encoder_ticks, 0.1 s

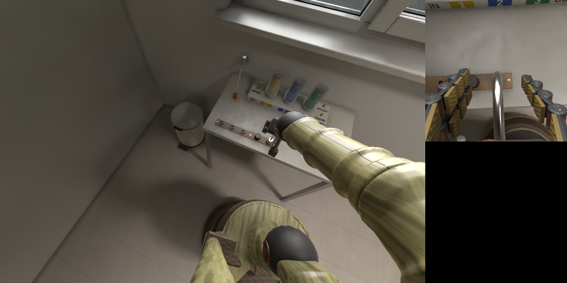R joints -17 -31 42 123 -30 22 50, 442 67 867, 47 -6 -88, -14 -99 0, 72. Torso joints 34. Base. Camera 31 211 1504, 41 13 -90, 31 -95 0
1860,1691,2524,3452,1702,2304,2619,72,34,0,0,2048

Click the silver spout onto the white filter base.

1862,1694,2522,3452,1706,2304,2614,72,34,0,0,2048
